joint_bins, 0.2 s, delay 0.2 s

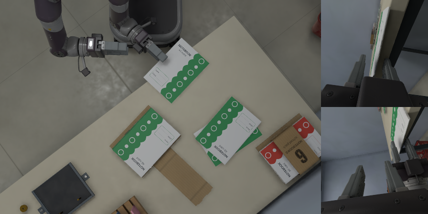R joints 13 52 24 87 -98 -93 -73, 468 -54 96, 7 100 0, 0 0 -100, 43. L joints -45 71 15 88 90 -91 -97, 483 81 6, 70 71 1, -1 2 -100, 38. Torso joints 667. Base. Camera 812 63 1362, -11 0 -99, 2 100 0

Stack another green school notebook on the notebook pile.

128 128 128 128 128 128 128 116 128 128 128 128 128 128 129 103 128 128 128 128
